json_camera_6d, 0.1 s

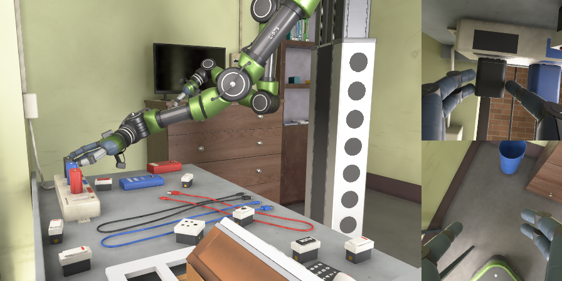R -143 -150 1597, -44 83 34, 52 -8 85, 82, tips 0 -50 145, 12 49 146, -12 49 146. L -387 63 939, -82 44 -37, 47 16 -87, 41, tips 0 28 144, 12 -30 146, -12 -31 146. Base. Camera 1003, 0 -99 -16
{"right": {"position": [-0.143, -0.150, 1.597], "rotation": [-0.731, -0.551, 0.403, 0.525, -0.076, 0.848], "gripper": 0.082, "thumb": [0.000, -0.050, 0.145], "index": [0.012, 0.049, 0.146], "middle": [-0.012, 0.049, 0.146]}, "left": {"position": [-0.387, 0.063, 0.939], "rotation": [0.327, 0.883, 0.338, 0.475, 0.156, -0.866], "gripper": 0.041, "thumb": [0.000, 0.028, 0.144], "index": [0.012, -0.030, 0.146], "middle": [-0.012, -0.031, 0.146]}, "base": [0.000, 0.000, 0.000]}

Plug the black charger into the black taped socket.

{"right": {"position": [-0.143, -0.150, 1.597], "rotation": [-0.731, -0.551, 0.402, 0.524, -0.077, 0.848], "gripper": 0.082, "thumb": [0.000, -0.051, 0.145], "index": [0.012, 0.049, 0.146], "middle": [-0.012, 0.049, 0.146]}, "left": {"position": [-0.361, 0.050, 0.950], "rotation": [0.326, 0.883, 0.339, 0.477, 0.156, -0.865], "gripper": 0.049, "thumb": [0.000, 0.033, 0.144], "index": [0.012, -0.034, 0.146], "middle": [-0.012, -0.035, 0.146]}, "base": [0.000, 0.000, 0.000]}
